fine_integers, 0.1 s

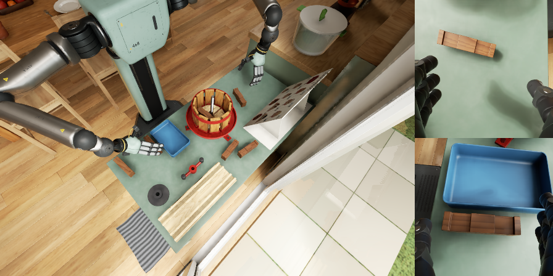R 403 -270 64, 2 68 -73, 99 11 13, 126, tips 0 -75 145, 23 73 147, 0 74 147, -23 74 147. L 485 360 133, -8 -29 -95, -98 18 3, 108, tips 0 64 145, 23 -62 147, 0 -62 146, -23 -62 146. Base. Camera 883 -360 912, -31 33 -89, 70 71 2
40349,-26962,6434,-16592,-19506,-7879,12610,0,-7537,14536,2303,7348,14705,0,7350,14714,-2303,7389,14682,48542,36013,13269,18460,-22100,2432,10796,0,6387,14526,2303,-6221,14692,0,-6179,14639,-2303,-6204,14648,0,0,0

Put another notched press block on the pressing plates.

40311,-26892,5864,-16590,-19509,-7881,12610,0,-7237,14536,2303,7049,14705,0,7050,14714,-2303,7089,14682,48519,36022,13273,18461,-22095,2435,10859,0,6382,14534,2303,-6213,14699,0,-6130,14677,-2303,-6230,14646,-1,4,2
